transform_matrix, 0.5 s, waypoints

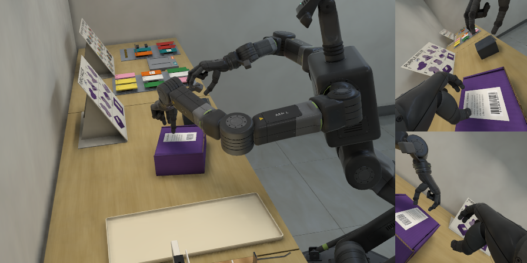R 520 -192 1002, 55 17 -82, 78 24 58, 52, tips 15 13 125, 24 80 125, 7 80 126, -10 40 66, -21 39 59. L 616 -22 926, 3 -18 -98, -45 88 -17, 48, tips 15 -14 124, 24 -77 125, 6 -78 125, -10 -40 66, -21 -39 60. Base. Camera 318 1759 1643, 10 -92 -38, -99 -8 -8
right matrix: -0.290 0.783 0.551 0.520 0.957 0.236 0.169 -0.192 0.002 0.576 -0.818 1.002; gripper: 0.052; thumb: 0.015 0.013 0.125; index: 0.024 0.080 0.125; middle: 0.007 0.080 0.126; ring: -0.010 0.040 0.066; little: -0.021 0.039 0.059
left matrix: -0.894 -0.446 0.028 0.616 -0.444 0.878 -0.180 -0.022 0.056 -0.173 -0.983 0.926; gripper: 0.048; thumb: 0.015 -0.014 0.124; index: 0.024 -0.077 0.125; middle: 0.006 -0.078 0.125; ring: -0.010 -0.040 0.066; little: -0.021 -0.039 0.060
base: 0.000 0.000 0.000

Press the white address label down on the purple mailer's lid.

right matrix: -0.290 0.784 0.549 0.520 0.957 0.236 0.168 -0.192 0.002 0.575 -0.818 1.002; gripper: 0.053; index: 0.024 0.081 0.125; middle: 0.007 0.081 0.126; little: -0.021 0.040 0.059
left matrix: -0.894 -0.446 0.026 0.595 -0.443 0.878 -0.181 0.036 0.058 -0.174 -0.983 0.960; gripper: 0.052; thumb: 0.015 -0.013 0.124; index: 0.024 -0.080 0.125; middle: 0.006 -0.080 0.125
